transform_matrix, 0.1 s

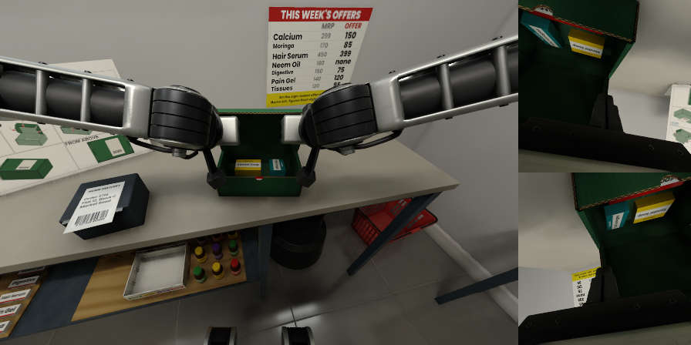R 486 -97 152, 81 0 -59, 0 100 0, 2. L 483 96 150, 81 3 -59, -4 100 -1, 2. Base. Head 0 42. Camera 123 0 364, 74 0 -67, 0 -100 0
right matrix: -0.590 0.004 0.807 0.486 0.005 1.000 -0.001 -0.097 -0.807 0.003 -0.590 0.152; gripper: 0.002
left matrix: -0.591 -0.035 0.806 0.483 -0.025 0.999 0.025 0.096 -0.807 -0.006 -0.591 0.150; gripper: 0.002
base: 0.000 0.000 0.000
head: 0.002 0.735

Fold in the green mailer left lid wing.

right matrix: -0.453 0.007 0.892 0.483 0.007 1.000 -0.005 -0.096 -0.892 0.004 -0.453 0.135; gripper: 0.000
left matrix: -0.454 -0.025 0.891 0.481 -0.020 1.000 0.017 0.096 -0.891 -0.010 -0.454 0.135; gripper: 0.000
